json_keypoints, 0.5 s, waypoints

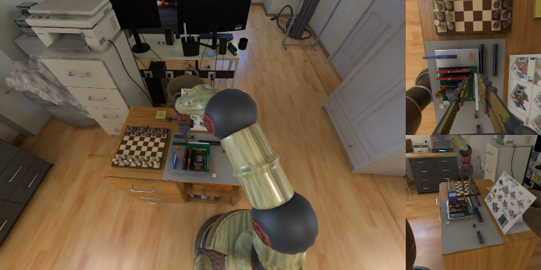R 522 394 170, 1 1 -100, 99 13 1, 29. Camera 47 209 964, 54 10 -84, 18 -98 0
{"arm": {"points": [521.3, 393.0, 289.9, 497.7, 391.3, 169.8, 546.6, 397.6, 170.2]}}

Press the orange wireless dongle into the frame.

{"arm": {"points": [528.8, 367.3, 311.5, 479.3, 360.9, 191.5, 578.3, 373.5, 191.5]}}
